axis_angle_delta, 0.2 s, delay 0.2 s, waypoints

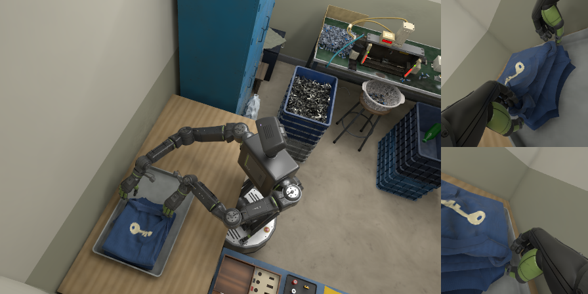R 711 -287 893, 17 15 -97, 96 18 19, 32, tips 15 24 124, 21 70 125, 4 70 125, -12 71 121, -28 73 109. L 560 -104 895, 17 17 -97, -98 -10 -19, 32, tips 15 -24 124, 21 -70 125, 4 -70 125, -13 -71 122, -27 -73 109. Base. Camera 770 457 2490, -35 -41 -84, -84 54 9

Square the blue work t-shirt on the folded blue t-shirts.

right position: 0.0 0.0 3.0; rotation: -0.65 0.76 0.00 5.5; gripper: 3.2; thumb: 0.0 -0.1 0.0; index: 0.0 0.0 0.1; middle: 0.0 0.0 0.0; ring: 0.0 -0.1 0.0; little: 0.1 0.0 0.0
left position: 0.0 0.0 3.0; rotation: -0.60 0.79 -0.14 5.7; gripper: 3.2; thumb: 0.0 0.1 0.0; index: 0.0 0.0 0.0; middle: 0.0 0.0 0.0; ring: 0.0 0.0 0.0; little: 0.0 0.0 0.0
base: 0.0 0.0 0.0
